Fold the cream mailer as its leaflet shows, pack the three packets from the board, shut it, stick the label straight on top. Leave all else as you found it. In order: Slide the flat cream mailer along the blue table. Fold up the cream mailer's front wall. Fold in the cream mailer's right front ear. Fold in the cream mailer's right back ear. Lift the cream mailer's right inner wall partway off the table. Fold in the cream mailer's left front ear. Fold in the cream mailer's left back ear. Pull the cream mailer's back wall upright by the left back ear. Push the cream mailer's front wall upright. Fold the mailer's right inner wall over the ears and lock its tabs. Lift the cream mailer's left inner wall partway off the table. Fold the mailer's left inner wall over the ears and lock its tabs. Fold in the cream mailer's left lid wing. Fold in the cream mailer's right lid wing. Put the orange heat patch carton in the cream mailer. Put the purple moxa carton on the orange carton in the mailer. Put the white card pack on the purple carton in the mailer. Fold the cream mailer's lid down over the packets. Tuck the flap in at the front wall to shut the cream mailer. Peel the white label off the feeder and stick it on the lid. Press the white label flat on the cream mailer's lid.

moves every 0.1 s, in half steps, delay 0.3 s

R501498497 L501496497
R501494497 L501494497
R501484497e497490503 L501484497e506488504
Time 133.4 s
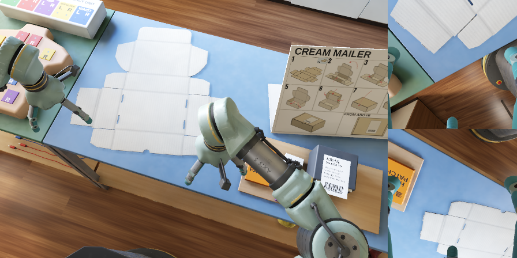C566 R511686309500600500406500534142t500418647i571541647m429541647e556636255 L406690347500600500594500466142t500582647i571459647m429459647e353641301

R501470497e497476503 L501470497e506474504
R501454497e497458503 L501452497e506458504
R501442497e496446502 L501438497e506446504
R500432496e496438502 L501430497e508438503
R501430497e496438502 L501428497e508436503
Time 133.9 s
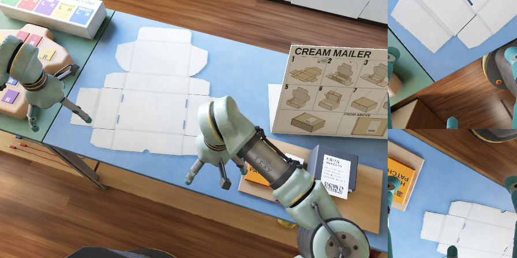C566 R511684309500600500406500534142t500418647i571541647m429541647e556634255 L406689347500600500594500466142t500582647i571459647m429459647e353639301

R501434497e496440502 L501432497e506438504
R501438497e497442503 L501438497e506442504
R501438497e497442503 L501440497e506442504
R501436497e497442503 L501438497e506440504
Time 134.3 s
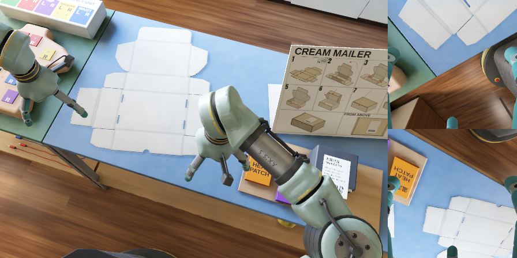C566 R511675309500600500406500534142t500418647i571541647m429541647e556625255 L406679347500600500594500466142t500582647i571459647m429459647e354630301

R500438496e497442503 L501436497e506440504
R500436496e497440503 L501434497e506440504
R500436496e497440503 L501434497e506440504
R501436497e497440503 L500434496e506438504
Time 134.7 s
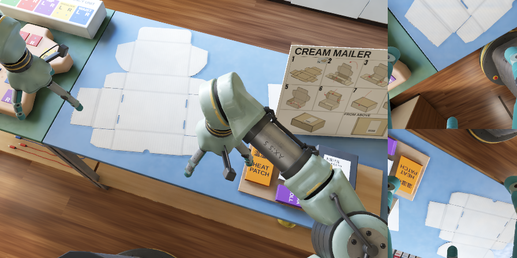C566 R511665309500600500406500534142t500418647i571541647m429541647e556616255 L406670347500600500594500466142t500582647i571459647m429459647e354621301

R501434497e497438503 L500434496e506438504
R501436497e497440503 L502436495e506438504
R501444497e499444503 L503442497e506442504
R501456497e499456503 L503454497e506452504
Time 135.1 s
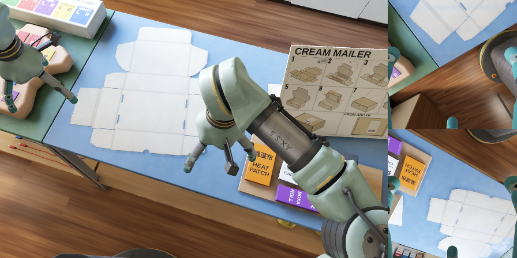C566 R511655309500600500406500534142t500418647i571541647m429541647e556606255 L406660347500600500594500466142t500582647i571459647m429459647e354611301

R503472497 L501470497
hold
hold
hold
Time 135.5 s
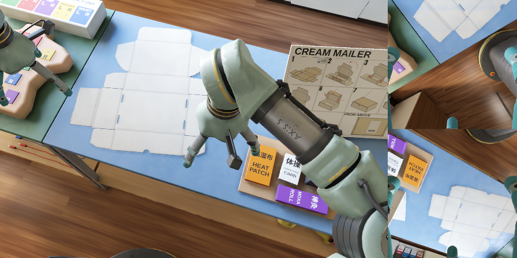C566 R511646309500600500406500534142t500418647i571541647m429541647e556597255 L406651347500600500594500466142t500582647i571459647m429459647e353602301

hold
L502496495
L506498493499500498500
L508500490498498496500
L512504488495498494500
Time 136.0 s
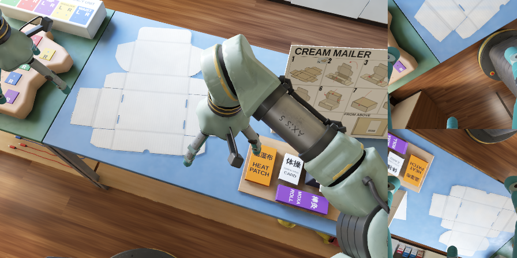C566 R511645309500600500406500534142t500418647i571541647m429541647e556595255 L406650347500600500594500466142t500582647i571459647m429459647e353600301

L517506484494496492500e501506502
L521510479492496488500e501502502
L525510473492494486500e497500499
L532512468488494483500e501506502
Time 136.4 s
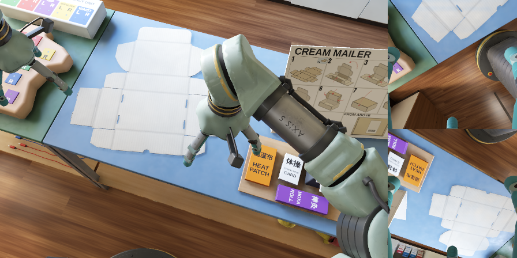C566 R511645309500600500406500534142t500418647i571541647m429541647e556595255 L407650346502600498594497467142t500582647i571459647m429459647e353601301

L536514464485492481500e497508499
L541514460481490478500e498514501
L543514454480486476500e496514500
L548510450477484473500e492514497
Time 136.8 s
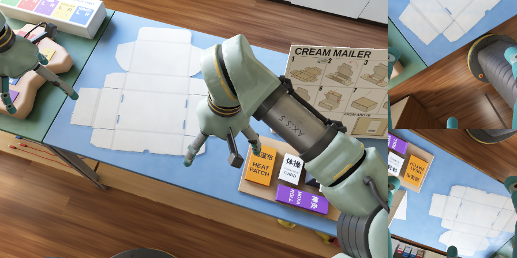C566 R511645309500600500406500534142t500418647i571541647m429541647e556595255 L412653342510599494595489470142t500582647i571459647m429459647e352601301

L552508446473480470500e492514497
L557504441469478470500e492518497
L561500440466474469500e492516497
L562494437461472467500e489520496
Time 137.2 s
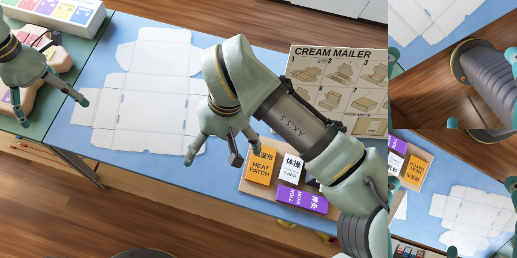C566 R511645309500600500406500534142t500418647i571541647m429541647e556595255 L420655334525595483594471480142t500582647i571459647m429459647e350603300

L564488436457468467500e489522496
L564480438452464467500e489518494
L565474440448460466500e489520494
L565466445441456467500e485520491
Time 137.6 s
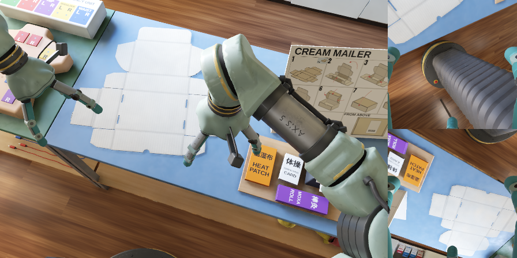C566 R511645309500600500406500534142t500418647i571541647m429541647e556595255 L428655326542586472590456498142t500582647i571459647m429459647e349605299

L565458449436454470500e485524491
L560452458430450470500e488522492
L558448467424448473500e487520491
L552446479419446475500e487520491
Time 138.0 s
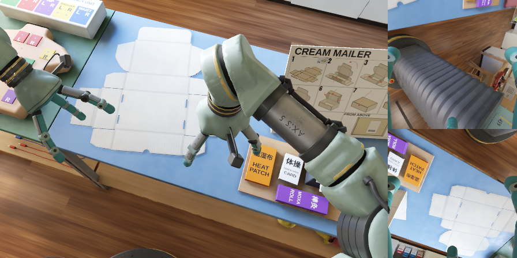C566 R511645309500600500406500534142t500418647i571541647m429541647e556595255 L439651317563567461578445530142t500582647i571459647m429459647e346608297

L546446490413444478500e482524490
L539448504409442482500e482524488
L533454516403442484500e481520487
L526462528398442487500e484518488
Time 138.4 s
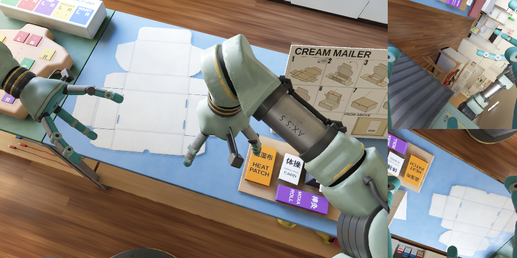C566 R511645309500600500406500534142t500418647i571541647m429541647e556595255 L448643312582540459556456570142t500582647i571459647m429459647e343611296

L518470540394442488500
L512480552395440490500
L507490560396440494500
L504498568404438495500
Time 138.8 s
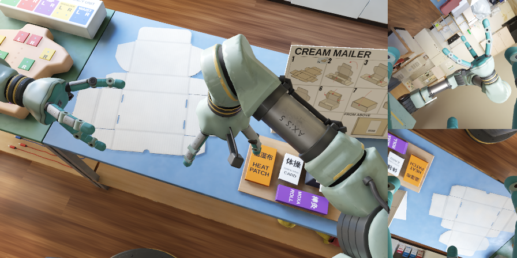C566 R511645309500600500406500534142t500418647i571541647m429541647e556595255 L454636316595515473527497596142t500582647i571459647m429459647e340614293

L502504572413438497500
L497510571424438501500
L493518562433442508500
L487524554440446512500
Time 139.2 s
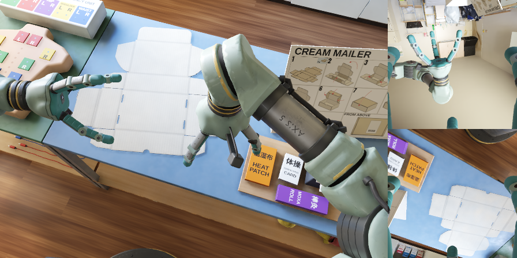C566 R511645309500600500406500534142t500418647i571541647m429541647e556595255 L455634328600504505494553584142t500582647i571459647m429459647e337617290

L481534541441450515500e500492500
L477542528443454519500e500496500
L473550512444458521500
L469556499445460525500
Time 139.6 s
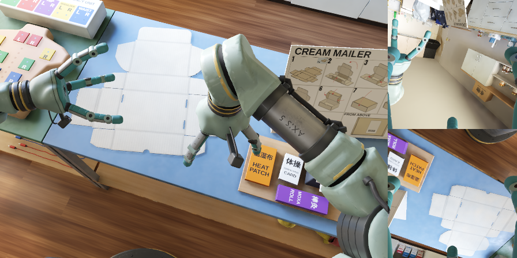C566 R511645309500600500406500534142t500418647i571541647m429541647e556595255 L454637337595512529472576559142t500582647i571459647m429459647e336618289

L466560487446464526500e500502500
L463562475447468528500e501498502
L460562465450472529500e500504500
R501498497 L458560455452476530500e501498502
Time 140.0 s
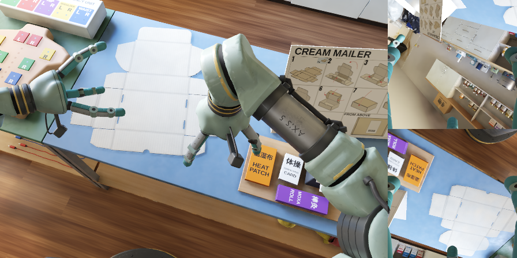C566 R511645309500600500406500534142t500418647i571541647m429541647e556595255 L449646340584533543453585526142t500582647i571459647m429459647e335617289

L457554449457480530500e503502501
L455550444459482531500e500502500
L455544439462486532500e503498503
L455540439466488531500e503496503
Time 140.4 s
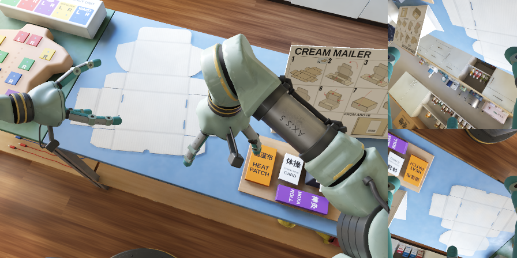C566 R511645309500600500406500534142t500418647i571541647m429541647e556595255 L442656336571557542439579495142t500582647i571459647m429459647e334617288

L457536438467492530500e503500503
L458530440471494528500e503500503
L459524442475496527500e503504501
L460520446479496527500e503504503
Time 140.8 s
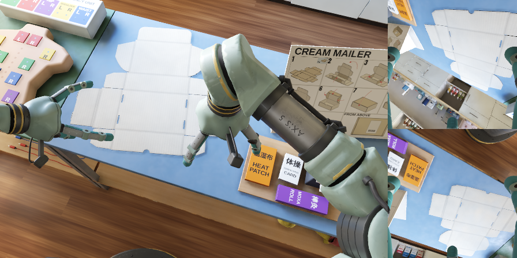C566 R511645309500600500406500534142t500418647i571541647m429541647e556595255 L435664327557575534429565475142t500582647i571459647m429459647e334617288

L463516451480498524500
L467512456484498523500
L471510460487500519500
L475506465488500516500
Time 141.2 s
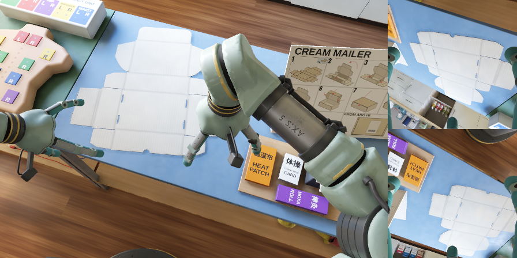C566 R511645309500600500406500534142t500418647i571541647m429541647e556595255 L428669318544586524421550465142t500582647i571459647m429459647e333617287

L478504470491500513500e505506502
L483502477492500510500
L487502482495500509500
L492500488
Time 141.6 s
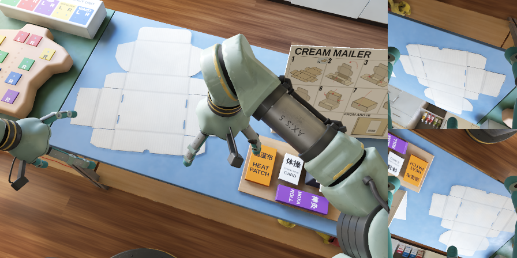C566 R511645309500600500406500534142t500418647i571541647m429541647e556595255 L423671312535592517416538461142t500582647i571459647m429459647e333617287

hold
hold
hold
hold
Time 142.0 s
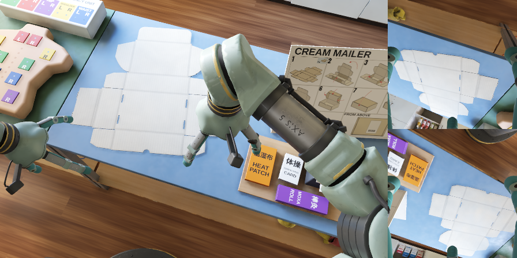C566 R511645309500600500406500534142t500418647i571541647m429541647e556595255 L421672310531594515415535460142t500582647i571459647m429459647e333617287

hold
L500494496
L502494495
L502494495
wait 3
R500498496
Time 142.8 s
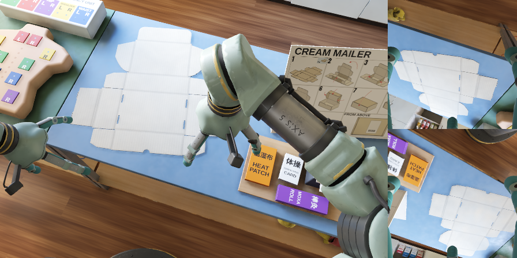C566 R511645309500600500406500534142t500418647i571541647m429541647e556595255 L421671309531594515415534460142t500582647i571459647m429459647e333617287

R498498496501498502500
R495500494501494506500
R490502493501490508500
R485502491501486513500e505506496
R481502491501484517500e506508495
R475502489501480522500e509504491
R470502487503478525500e510508493
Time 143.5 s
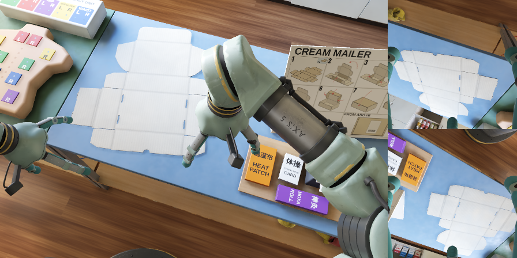C566 R510645309498600500405498532142t500418647i571541647m429541647e556595255 L421671309531594515415534460142t500582647i571459647m429459647e333617287

R465500485504474529500e515508489
R459500481506474532500e517510488
R452496482507472536500e518516487
R447492480508472542500e521516484
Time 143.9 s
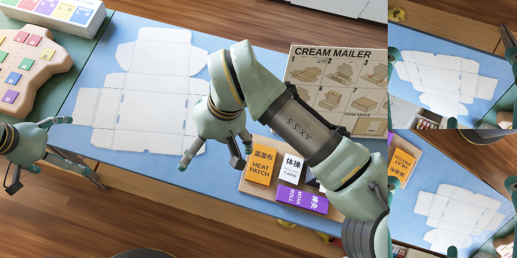C566 R507646308488599500403489522142t500418647i571541647m429541647e558596253 L421671309531594515415534460142t500582647i571459647m429459647e333617287

R442486478510472546500e521518484
R439478477512472552500e524518480
R437468476516474554500e527518477
R436458479517478558500e527520477
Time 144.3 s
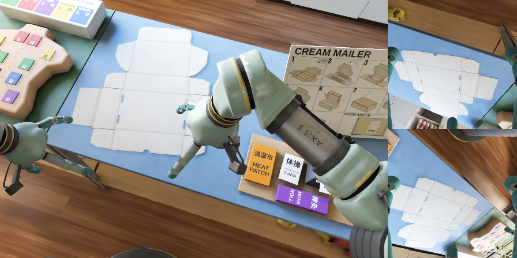C566 R499646305470596500405470507142t500418647i571541647m429541647e561598251 L421671309531594515415534460142t500582647i571459647m429459647e333617287

R436448480519482562500e528520474
R440438483521488565500e529520472
R446428487521494567500e530520469
R453418493524502568500e533526466
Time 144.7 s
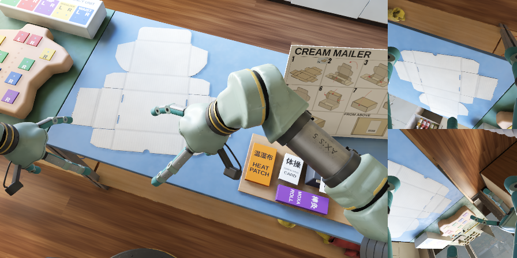C566 R488642302445584500417445491142t500418647i571541647m429541647e565600248 L421671309531594515415534460142t500582647i571459647m429459647e333618287

R465410500524508568500e531526466
R477404508524516568500e532528464
R493402519521524565500e531526462
R508406527518532564500e530522460
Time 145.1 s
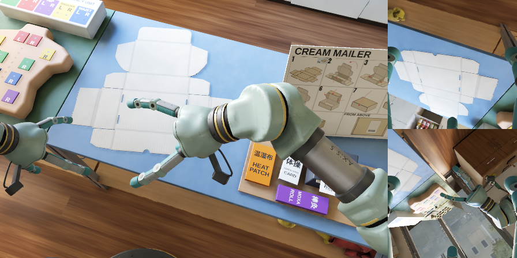C566 R478631300420560505441422480142t500418647i571541647m429541647e570603243 L421671309531594515415534460142t500582647i571459647m429459647e333618287

R525412537515540559500e528526461
R544422544511548554500e528524459
R560434550506554548500e526524460
R577452553499560542500e526522455
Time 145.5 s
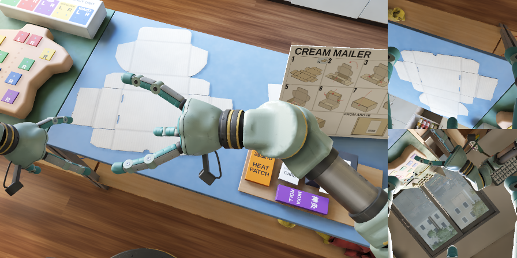C566 R475616303406527520469409474142t500418647i571541647m429541647e575606237 L421671309531594515415534460142t500582647i571459647m429459647e333617287

R588472555493562534500e526524455
R598494552486564528500e524522456 Le504502505
R605514547480564520500e522518457
R609536539473562514500e522518455
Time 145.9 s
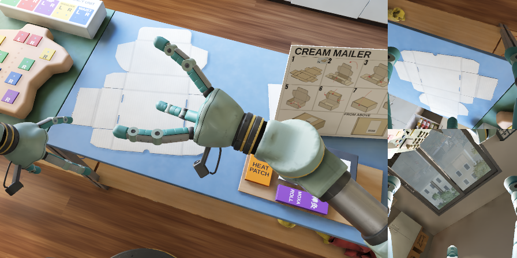C566 R483604312411500545487404475142t500418647i571541647m429541647e579608230 L421671309531594515415534460142t500582647i571459647m429459647e333617287

R608560526466560507500e520518456
R606578512461556500500e517512455
R602592498456552494500e518512457
R595606482451546489500e516512458
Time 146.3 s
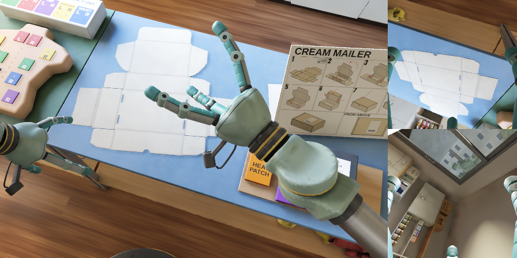C566 R499604321431495573494401487142t500418647i571541647m429541647e583611223 L421671309531594515415534460142t500582647i571459647m429459647e333618287

R586614466448540486500e516508458
R578618450446532483500e512506459
R570620436445526481500e513506457
R560618423443520480500e510508463
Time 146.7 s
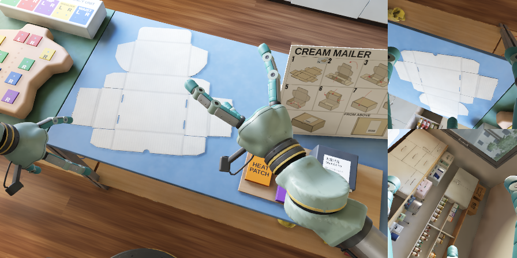C566 R516618323455513588492401511142t500418647i571541647m429541647e586614215 L421671309531594515415534460142t500582647i571459647m429459647e333618287

R548612412442514478500e510506465
R541604405444508477500e508506468
R533596398444502479500e508500468
R528586396447498480500e508502468
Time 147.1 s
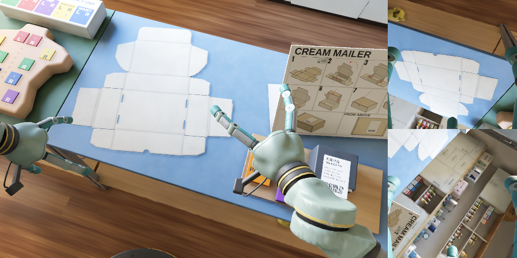C566 R528638314472542586487409540142t500418647i571541647m429541647e588615208 L421671309531594515415534460142t500582647i571459647m429459647e333618287

R521576396451494483500e504502474
R518566398453492484500e506506473
R513556402457490487500e504502479
R511548407461488487500e504502479
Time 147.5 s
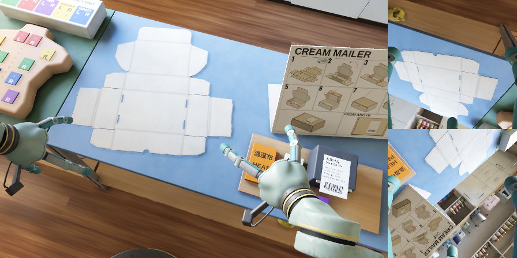C566 R534655299481568570479427565142t500418647i571541647m429541647e589616202 L421671309531594515415534460142t500582647i571459647m429459647e333618287

R508538415465488490500e502504484
R505530423469488490500
R505524432473488493500
R502518442478490495500
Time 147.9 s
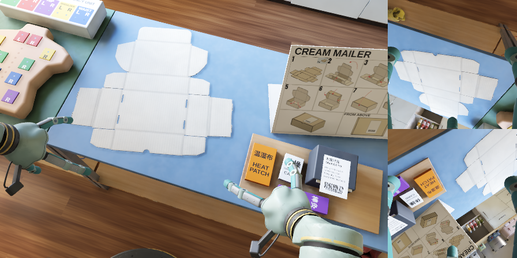C566 R537665283484584552471446579142t500418647i571541647m429541647e590616198 L421671309531594515415534460142t500582647i571459647m429459647e333618287

R501514453483492497500
R500508467488494497500
R501504478492496497500
R501502487
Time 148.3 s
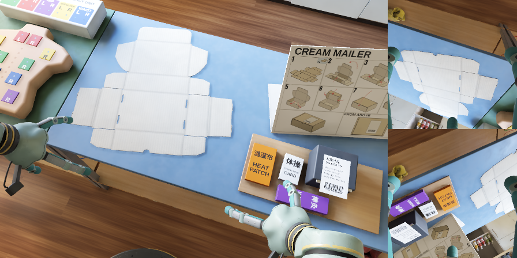C566 R538670272485592537463460584142t500418647i571541647m429541647e590616195 L421671309531594515415534460142t500582647i571459647m429459647e333618287

R501500493497498499500
hold
R499498498
hold
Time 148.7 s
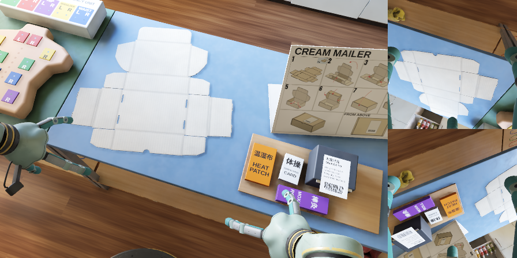C566 R538671267486594531460465585142t500418647i571541647m429541647e591616194 L421671309531594515415534460142t500582647i571459647m429459647e334618287

hold
hold
hold
R498496496
R498494496
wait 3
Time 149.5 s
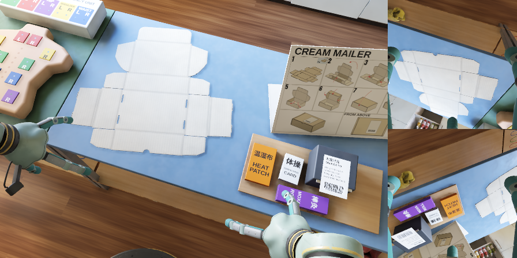C566 R538672267485594531460466585142t500418647i571541647m429541647e591616194 L421671309531594515415534460142t500582647i571459647m429459647e334618287

hold
B501502500
B506511501
R497498499 B513523503
B520536505
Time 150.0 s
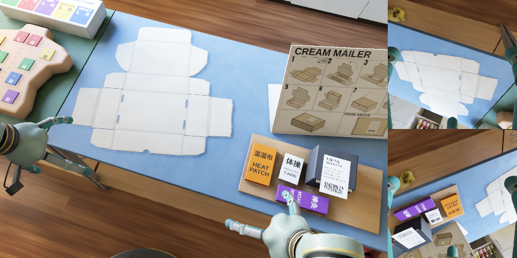C566 R538671267485594531460466585142t500418647i571541647m429541647e591616194 L421671309531594515415534460142t500582647i571459647m429459647e333618287

L489504509497500499500 B526546506
B530553506
B531554507
B529552507
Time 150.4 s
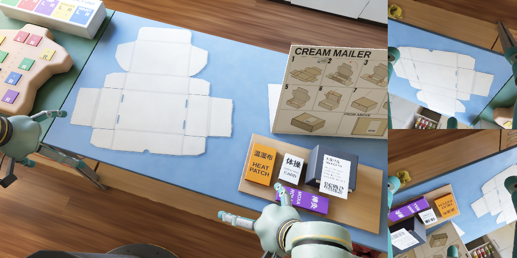C566 R532671274485594531460465585142t500418647i571541647m429541647e584616203 L415671315530594516415534459142t500582647i571459647m429459647e326618293

B526547506
B521538504
B515526503
B507513502
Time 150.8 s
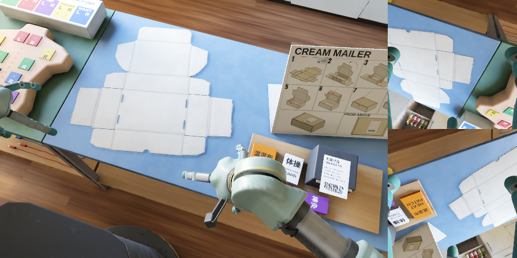C566 R512671297485594530457466584142t500418647i571541647m429541647e568616224 L394672335531594515416534457142t500582647i571459647m429459647e308618311

hold
hold
hold
L496500502
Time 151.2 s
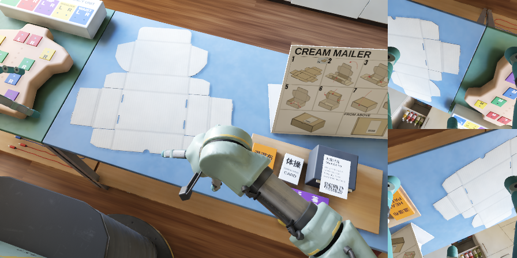C566 R502671307485594530457467584142t500418647i571541647m429541647e558616235 L384672345531594515417534457142t500582647i571459647m429459647e298617320

hold
hold
hold
hold
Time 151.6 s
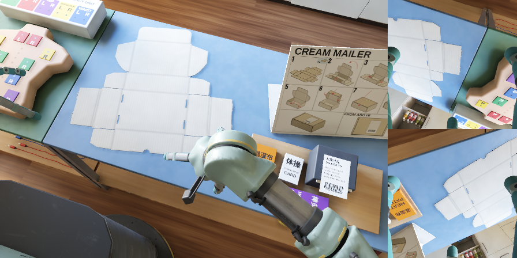C566 R504671306484594530457466583142t500418647i571541647m429541647e558616235 L385671343530594516416534457142t500582647i571459647m429459647e298618319

hold
hold
hold
hold
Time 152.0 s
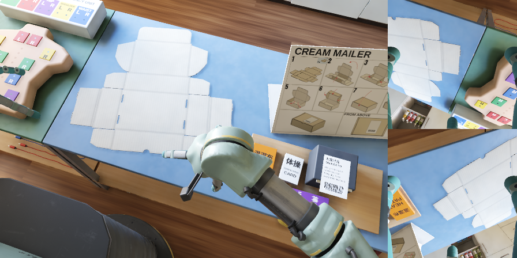C566 R503671307484594530457466584142t500418647i571541647m429541647e558616235 L384671344530594515417534457142t500582647i571459647m429459647e298618319

E500504
E502524
E506555
E509587
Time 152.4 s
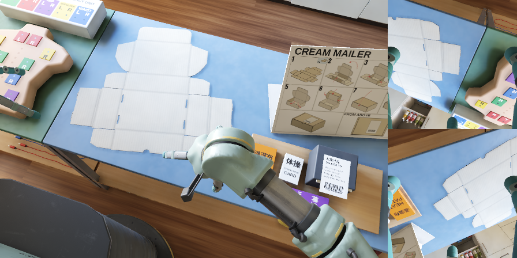C566 R503671306484594530457466584142t500418647i571541647m429541647e558616235 L384671344530594516417534457142t500582647i571459647m429459647e298618319

E511606
E511607
E509587
hold
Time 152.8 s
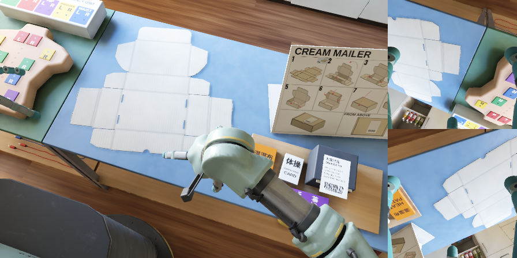C566 R503671306484594530457466584142t500418647i571541647m429541647e558616235 L384671344530594516417534457142t500582647i571459647m429459647e298618319

hold
hold
hold
hold
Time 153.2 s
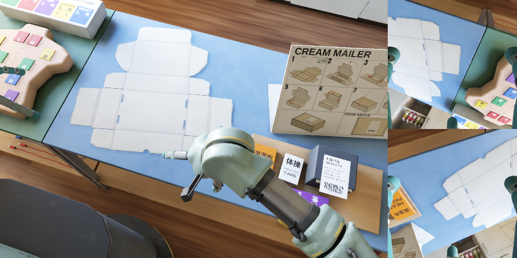C566 R503671306484594530457466584142t500418647i571541647m429541647e558616235 L384671344530594516417534457142t500582647i571459647m429459647e298618319

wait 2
R498512524504486505500t500506500i495497500m505497500 L537520504503508491500t500494500i495503500m505503500
R495526548510472509500t500512500i490494500m510494500 L575544511506516481500t500488500i490506500m511506500
R493540572513460513500t500511500i490494500m510494500 L607564517510524473500t500488500i490506500m510506500
R494546582513456515500t500509499i491495499m509495499 L621572521511526471500t500491500i491505500m509505500
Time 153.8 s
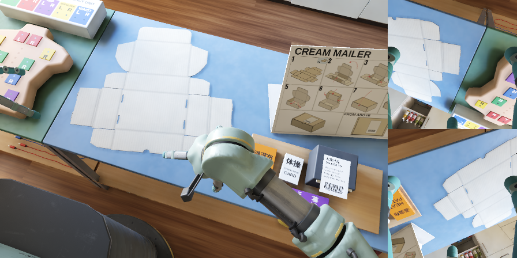C566 R503671306484594530457466583142t500418647i571541647m429541647e558616235 L385671344530594516417534457142t500582647i571459647m429459647e298618319

R493548585516454516500t500506500i491495500m509495500 L625572519511528469500t500494500i490505500m509506500
R492546583516452516500t500505500i490495500m510495500 L622574518511528469500t500495500i490506500m510506500
R491546581516452516500t500506500i490494500m510494500 L604582516511524471500t500495500i491506500m510505500
R490546584516452516500t500507500i490494500m510494500 L582592512511520475500t500494500i491506500m510505500
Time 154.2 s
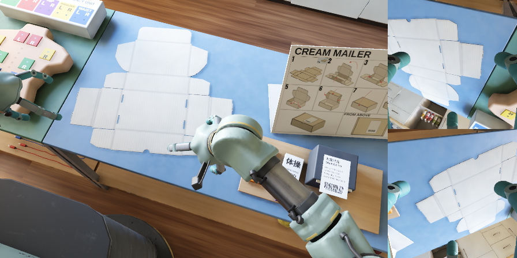C566 R502677317472591531444459571119t500432647i558533647m442533647e557620239 L400681347544589515417546468120t500568647i559466647m441466647e304625324

R490546584516454516500t500508500i490494500m510494500 L544610511t500493500i490506500m510506500
R490548584516454516500t500508500i491495500m509495500 L511618507505508490500t500492500i490505500m509506500
R495558573515460514500t500508500i496498500m504498500 L494592502t500491500i496502500m504503500
R501572561512466511500t500508500i497498500m503498500 L489554499t500491500i496502500m503502500
